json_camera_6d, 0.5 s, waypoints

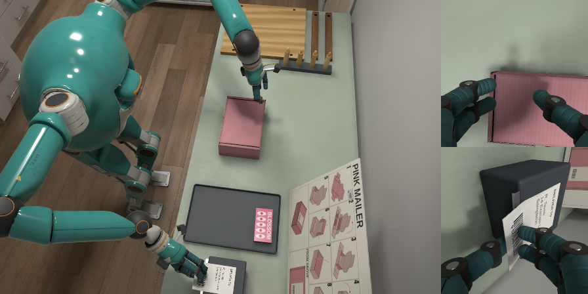R -64 359 963, 62 69 37, 69 -27 -67, 6, tips 0 -11 146, 12 11 147, -12 11 147. L 139 -185 1171, 28 46 84, -15 89 -44, 40, tips 0 29 145, 12 -28 147, -12 -28 147. Base. Camera 1095, -3 -51 -86
{"right": {"position": [-0.064, 0.359, 0.963], "rotation": [0.358, -0.675, 0.645, 0.694, -0.269, -0.667], "gripper": 0.006, "thumb": [0.000, -0.011, 0.146], "index": [0.012, 0.011, 0.147], "middle": [-0.012, 0.011, 0.147]}, "left": {"position": [0.139, -0.185, 1.171], "rotation": [0.949, 0.002, -0.317, -0.148, 0.887, -0.438], "gripper": 0.040, "thumb": [0.000, 0.029, 0.145], "index": [0.012, -0.028, 0.147], "middle": [-0.012, -0.028, 0.147]}, "base": [0.000, 0.000, 0.000]}

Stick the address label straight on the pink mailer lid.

{"right": {"position": [-0.066, 0.357, 0.960], "rotation": [0.358, -0.675, 0.645, 0.694, -0.269, -0.668], "gripper": 0.000, "thumb": [0.000, 0.006, 0.138], "index": [0.012, -0.004, 0.141], "middle": [-0.012, -0.003, 0.142]}, "left": {"position": [0.139, -0.185, 1.171], "rotation": [0.949, 0.002, -0.317, -0.148, 0.887, -0.438], "gripper": 0.040, "thumb": [0.000, 0.030, 0.146], "index": [0.012, -0.028, 0.147], "middle": [-0.012, -0.028, 0.147]}, "base": [0.000, 0.000, 0.000]}
